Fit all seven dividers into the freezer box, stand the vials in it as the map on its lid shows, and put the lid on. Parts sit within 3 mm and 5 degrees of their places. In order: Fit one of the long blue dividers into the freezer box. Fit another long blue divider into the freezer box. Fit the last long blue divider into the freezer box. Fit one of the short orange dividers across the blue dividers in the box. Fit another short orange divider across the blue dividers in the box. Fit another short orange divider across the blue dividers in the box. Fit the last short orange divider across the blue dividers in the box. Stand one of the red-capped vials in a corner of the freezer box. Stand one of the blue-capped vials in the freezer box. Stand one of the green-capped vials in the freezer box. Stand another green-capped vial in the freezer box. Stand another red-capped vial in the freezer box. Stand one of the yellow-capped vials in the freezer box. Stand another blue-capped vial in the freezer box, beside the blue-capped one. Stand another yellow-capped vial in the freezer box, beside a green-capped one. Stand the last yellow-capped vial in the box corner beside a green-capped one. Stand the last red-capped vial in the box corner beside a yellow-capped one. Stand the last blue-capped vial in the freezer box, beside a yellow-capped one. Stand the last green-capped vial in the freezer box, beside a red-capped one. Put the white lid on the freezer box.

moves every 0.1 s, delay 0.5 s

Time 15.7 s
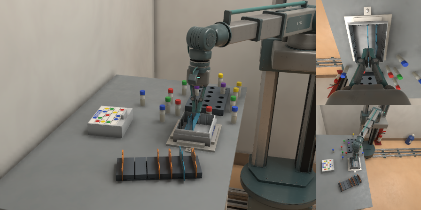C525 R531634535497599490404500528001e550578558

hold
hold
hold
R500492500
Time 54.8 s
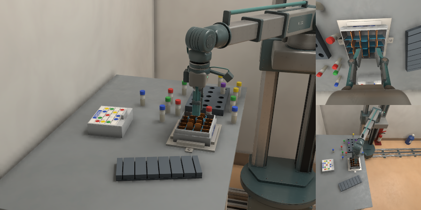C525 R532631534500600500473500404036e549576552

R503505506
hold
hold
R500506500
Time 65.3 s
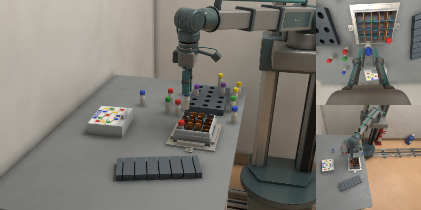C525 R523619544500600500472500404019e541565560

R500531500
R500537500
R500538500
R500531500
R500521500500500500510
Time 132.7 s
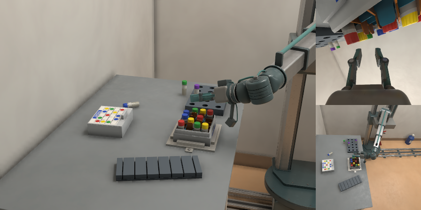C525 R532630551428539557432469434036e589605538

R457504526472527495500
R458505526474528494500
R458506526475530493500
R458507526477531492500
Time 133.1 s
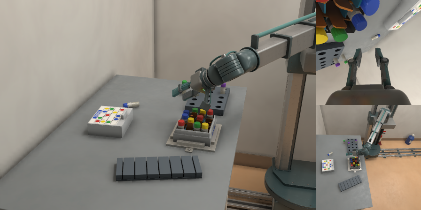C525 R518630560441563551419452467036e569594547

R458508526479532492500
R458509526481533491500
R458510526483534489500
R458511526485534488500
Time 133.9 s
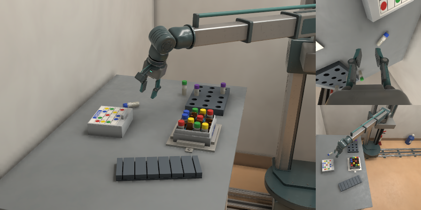C525 R489634576482593531419468550036e521582570

R473520516496522489500
R485521510498513494500
R494516504
R499509501500502499500
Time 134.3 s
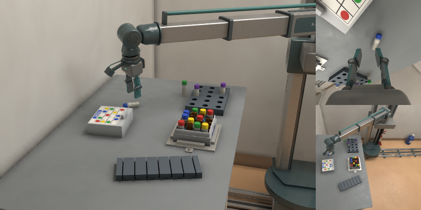C525 R475638584506598518443489581036e495583583

hold
hold
hold
R500504499500498500500
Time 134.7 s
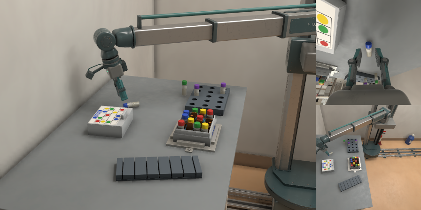C525 R465644590524597508467500595036e475589593

R500509498500496500500
R500515498
R500517498
R500516499
R500514500
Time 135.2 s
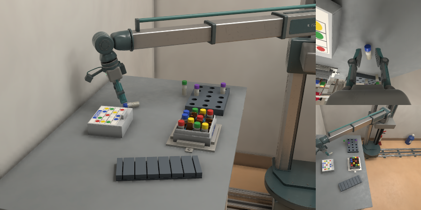C525 R464646590525597508469500595036e474591594

hold
hold
hold
R500500500500500500476
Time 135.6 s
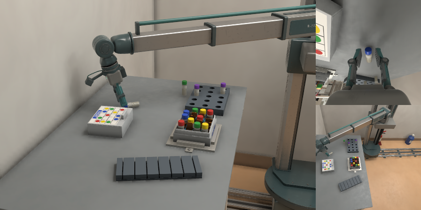C525 R464650590525597509466500594036e474594593

hold
hold
hold
hold
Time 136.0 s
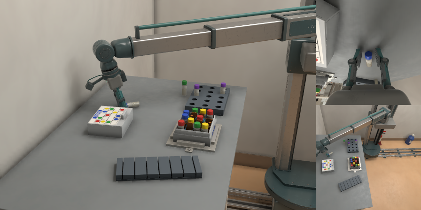C525 R464654590525597509466500594036e474598593

hold
hold
hold
R500492500500500500504
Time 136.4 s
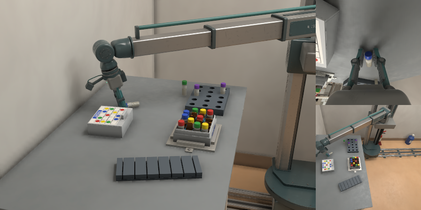C525 R464654590525597509466500594020e474598593

R500482500
R502470498499500502500
R506463495498500504500
R518460484496500510500
R530461473493499517500
R541465464491499523500
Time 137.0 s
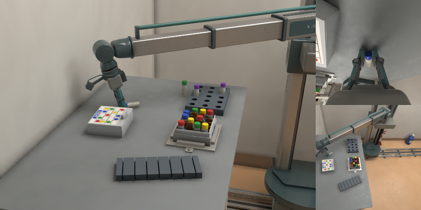C525 R464653590525597509466500594019e474597593

R546466460490499526500
R548470458489499527500
R547471458489499527500
R547475458489499527500
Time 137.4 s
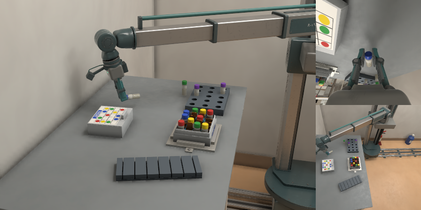C525 R466642588521598507466501594019e478587592

R546477459489499527500
R546480459489499526500
R546482459490499526500
R546484460490499526500
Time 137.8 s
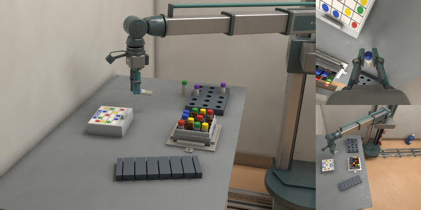C525 R480631576494600496464502593019e507576588

R545487461490499526500
R544489462490499525500
R544491462491499525500
R543493463491499524500
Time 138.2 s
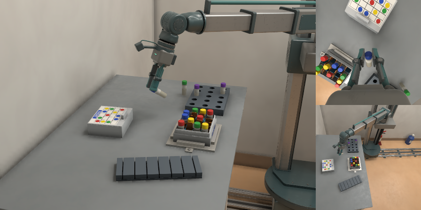C525 R496623563464592483463503593019e539573584

R542495463491499524500
R541497464491499524500
R541499465492499523500
R540500466492499522500
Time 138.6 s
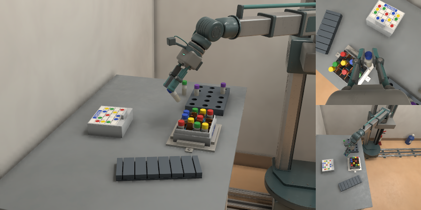C525 R511618550440575473461503592019e566577579

R538502468493499521500
R528507476494499516500
R518511484496499510500
R508510493
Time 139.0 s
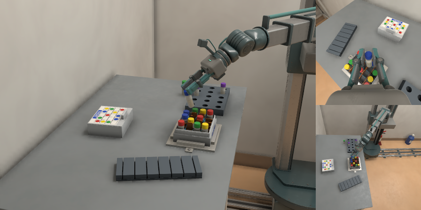C525 R526617538422553465460501592019e589587574

hold
hold
hold
hold
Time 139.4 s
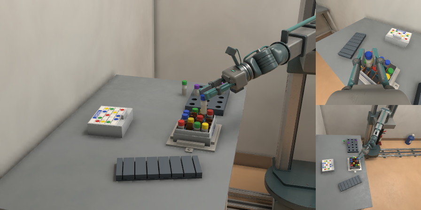C525 R538617528413530461459500591019e605598568

R499504502
R498510503
R499517503
R499522501
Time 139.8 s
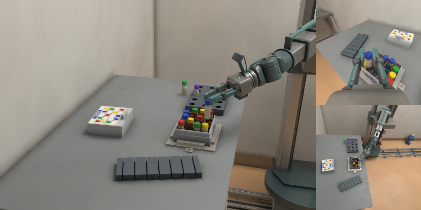C525 R540620526412526460459500591019e607602567

R500526500
R500527500
R500527500
R500527500
R500521500
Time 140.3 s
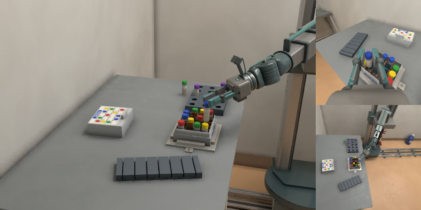C525 R540623527412526460459500591019e607604568

R500516500500500500510
R500508500500500500505
hold
hold
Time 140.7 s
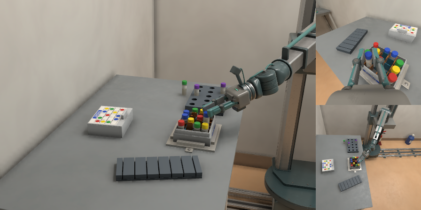C525 R540632527412526460459500591019e607612568

hold
hold
R500492500
R500483501500500500512
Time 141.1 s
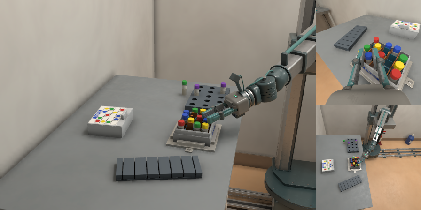C525 R540637527412526460459500591024e607617568

R500473506502500499500
R499471513505499497500
R497479527510498493500
R495489539515497489500
R494498550519495487500
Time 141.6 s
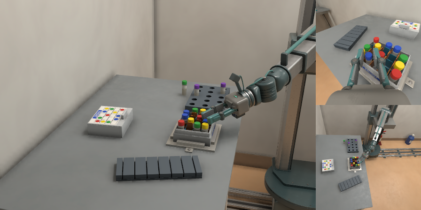C525 R540637527412526460459500591024e607617568

R493501556521493485500
R493502561522491483500
R493503568524489480500
R493503575526487478500
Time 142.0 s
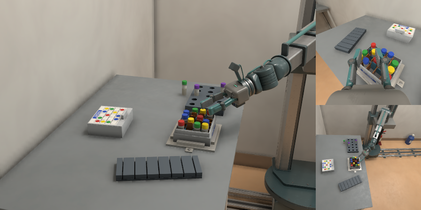C525 R540628531413530461458497591036e606607571

R493504580527484476500
R492504583526482475500
R492504584525481474500
R491503585524480473500
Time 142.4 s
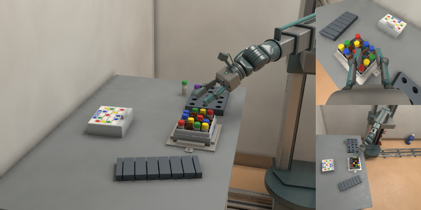C525 R537628549422552465451484586036e600597584

R492503586522480472500
R491503586520479472500
R492503581517480473500
R493503572515482475500
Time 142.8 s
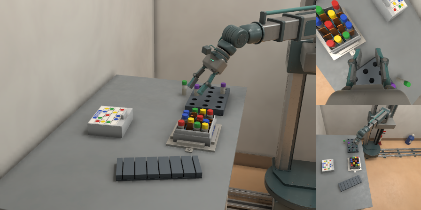C525 R534629574443578474433475570036e587585601

R495506553511487481500
R496511533507492488500
R498512516504496494500
hold
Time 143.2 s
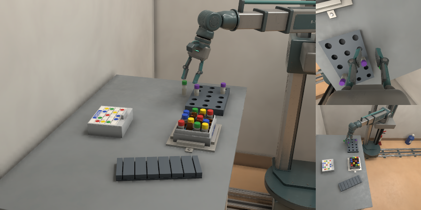C525 R530630602474596487413483546036e568577618

R499504502
hold
hold
hold
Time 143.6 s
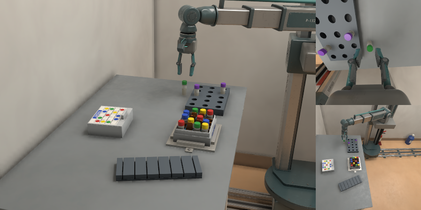C525 R528632622498600498404499529036e553577629

R500507500
R500512500
R500514500
R499512500
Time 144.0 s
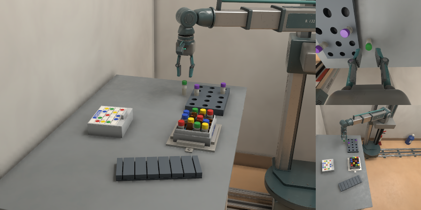C525 R527634623500600500404501527036e551578629

R500510500
R500510500
R500508500
hold
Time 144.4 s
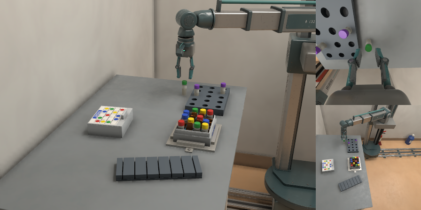C525 R527636623500600500404500527036e551580629

hold
R500500500500500500478
hold
hold
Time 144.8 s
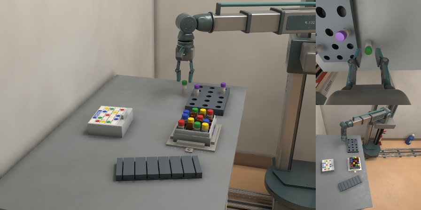C525 R527640623500600500404500527036e551583629

hold
hold
hold
hold
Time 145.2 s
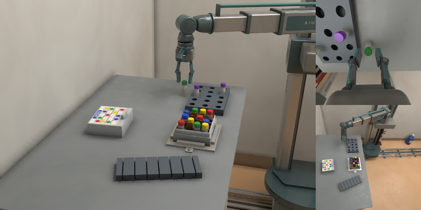C525 R527640623500600500404500527035e551584629

hold
R500491500
R500480500
R500460498
R501446493
R503443476
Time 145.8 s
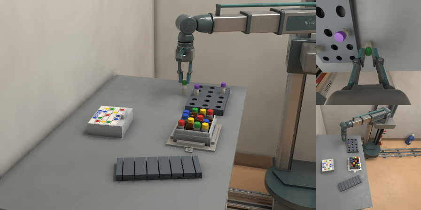C525 R527640623500600500404500527019e551584629

R507450455
R509467435
R511482422
R512493416
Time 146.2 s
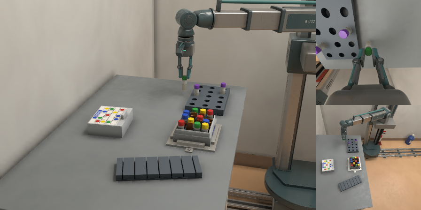C525 R527633623500600500404500527019e551579629

R512498414
R512499414
R512500414
R513500414
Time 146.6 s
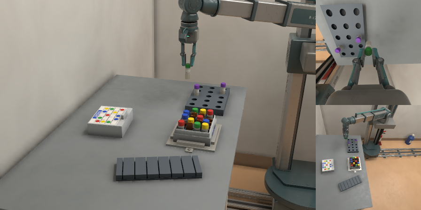C525 R530617608500600500404500527019e553565619

R513501414
R512502417
R511505422
R509508439
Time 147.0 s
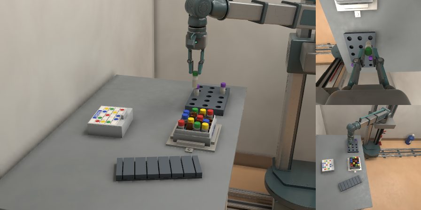C525 R534616580500600500404500527019e556563595

R506510458
R503507479
R501504492
hold
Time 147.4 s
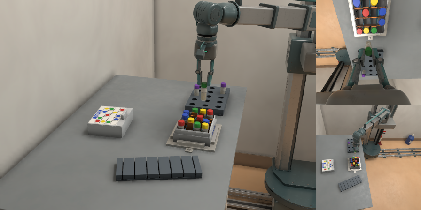C525 R539616552500600500404500527019e559563569

hold
hold
R500505500
R500511500
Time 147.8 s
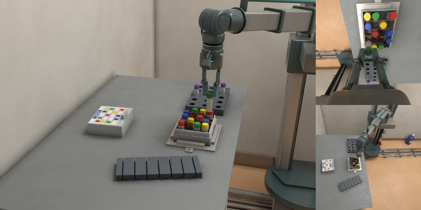C525 R542619538500600500404500527019e561565554

R500522500
R500531500
R501537501
R500538500
R500531500
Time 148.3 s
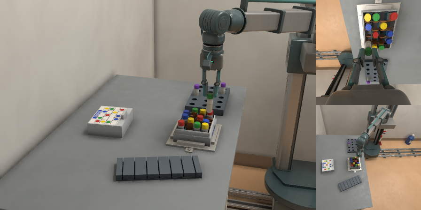C525 R542620538500600500404500527019e561566554

R500521500500500500510
R500511500500500500508
hold
R500501500
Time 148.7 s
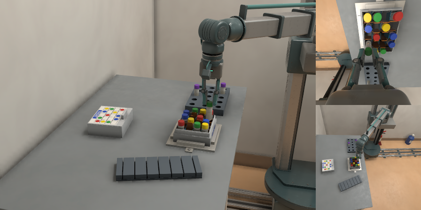C525 R542628538500600500404500527019e561573554

hold
hold
R500492500
R499484500
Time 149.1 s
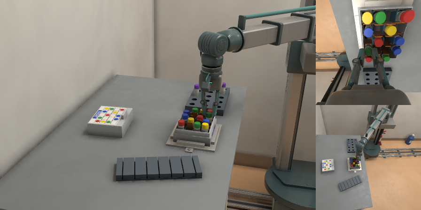C525 R542637538501600500404501527023e561581554

R494479501
R486481503
R467487506500499500500
R448492510500498500500
R430496513500497500500
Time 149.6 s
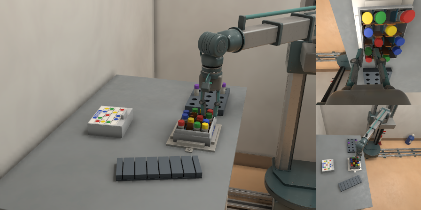C525 R542636538500600500404500527027e561581554

R421498514
R417499515500498500500
R416500515500498500500
R416500516500497500500
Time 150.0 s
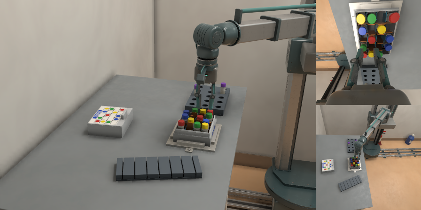C525 R536630539500600500404500527027e557575555

R417501516500497501500
R420504515500497501500
R426508514
R443512511500498500500
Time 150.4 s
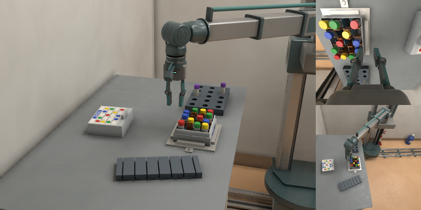C525 R510629543501600500403501524027e534574557

R462514507
R481511504
R493505501
hold
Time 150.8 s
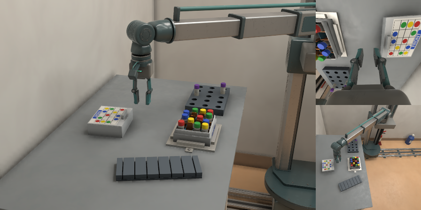C525 R483630548501600500402501521027e507574559

hold
hold
hold
hold
